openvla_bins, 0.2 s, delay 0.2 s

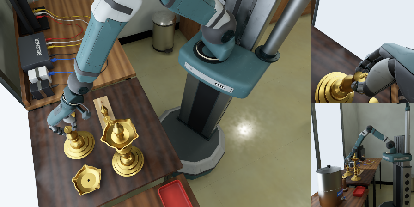R -333 101 774, 1 61 79, -95 25 -18, 22, tips 13 25 124, 22 61 126, 4 63 125. Base. Camera 855, 1 -56 -83

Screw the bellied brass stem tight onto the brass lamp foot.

128 127 128 107 145 149 18 127 124 129 128 130 129 128 129 128 128 128 128
